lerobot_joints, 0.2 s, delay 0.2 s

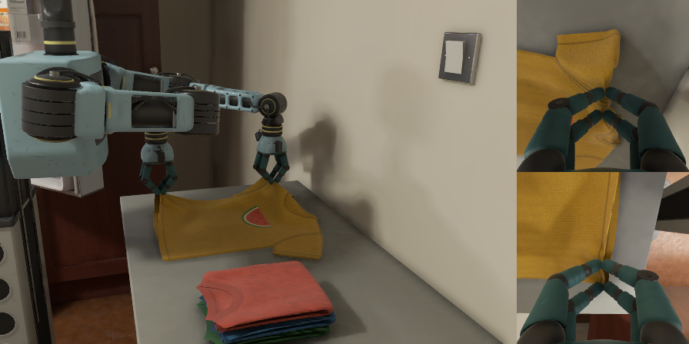R joints 83 -19 -100 91 -97 83 104, 238 175 857, 0 0 -100, -99 -12 0, 0, tips 19 -9 128, 19 6 127, -19 8 129, -19 -7 128. L joints 75 35 -80 73 -102 87 52, 565 213 857, 0 0 -100, 97 26 0, 0, tips 19 10 129, 19 -5 127, -19 -8 128, -19 7 128. Torso joints 666. Base. Camera 233 -1050 1292, 22 93 -30, 98 -22 2
{"right_j1.pos": 83.2, "right_j2.pos": -19.5, "right_j3.pos": -99.6, "right_j4.pos": 90.5, "right_j5.pos": -96.7, "right_j6.pos": 82.6, "right_j7.pos": 104.1, "right_grip.pos": 0, "right_thumb_x.pos": 18.7, "right_thumb_y.pos": -8.7, "right_thumb_z.pos": 128.0, "right_index_x.pos": 18.6, "right_index_y.pos": 5.9, "right_index_z.pos": 127.1, "right_middle_x.pos": -18.6, "right_middle_y.pos": 8.3, "right_middle_z.pos": 128.7, "right_ring_x.pos": -18.6, "right_ring_y.pos": -6.7, "right_ring_z.pos": 128.1, "left_j1.pos": 75.3, "left_j2.pos": 35.4, "left_j3.pos": -80.4, "left_j4.pos": 73.0, "left_j5.pos": -101.7, "left_j6.pos": 87.4, "left_j7.pos": 52.0, "left_grip.pos": 0, "left_thumb_x.pos": 18.6, "left_thumb_y.pos": 10.3, "left_thumb_z.pos": 128.7, "left_index_x.pos": 18.6, "left_index_y.pos": -4.9, "left_index_z.pos": 127.2, "left_middle_x.pos": -18.6, "left_middle_y.pos": -8.2, "left_middle_z.pos": 128.2, "left_ring_x.pos": -18.6, "left_ring_y.pos": 7.4, "left_ring_z.pos": 128.3, "t1.pos": 665.8, "forward.pos": 0.0, "left.pos": 0.0, "turn_left.pos": 0.0}

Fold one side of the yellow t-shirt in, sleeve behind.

{"right_j1.pos": 86.1, "right_j2.pos": -17.1, "right_j3.pos": -93.5, "right_j4.pos": 94.2, "right_j5.pos": -93.6, "right_j6.pos": 85.0, "right_j7.pos": 103.8, "right_grip.pos": 0, "right_thumb_x.pos": 18.6, "right_thumb_y.pos": 7.2, "right_thumb_z.pos": 119.9, "right_index_x.pos": 18.6, "right_index_y.pos": -17.2, "right_index_z.pos": 112.8, "right_middle_x.pos": -18.6, "right_middle_y.pos": -17.9, "right_middle_z.pos": 112.2, "right_ring_x.pos": -18.6, "right_ring_y.pos": 18.0, "right_ring_z.pos": 112.6, "left_j1.pos": 78.9, "left_j2.pos": 40.2, "left_j3.pos": -78.6, "left_j4.pos": 80.5, "left_j5.pos": -101.3, "left_j6.pos": 90.7, "left_j7.pos": 53.4, "left_grip.pos": 0, "left_thumb_x.pos": 18.6, "left_thumb_y.pos": -7.6, "left_thumb_z.pos": 119.7, "left_index_x.pos": 18.6, "left_index_y.pos": 17.9, "left_index_z.pos": 113.1, "left_middle_x.pos": -18.6, "left_middle_y.pos": 17.9, "left_middle_z.pos": 112.0, "left_ring_x.pos": -18.6, "left_ring_y.pos": -18.4, "left_ring_z.pos": 112.0, "t1.pos": 665.8, "forward.pos": 0.0, "left.pos": 0.0, "turn_left.pos": 0.0}
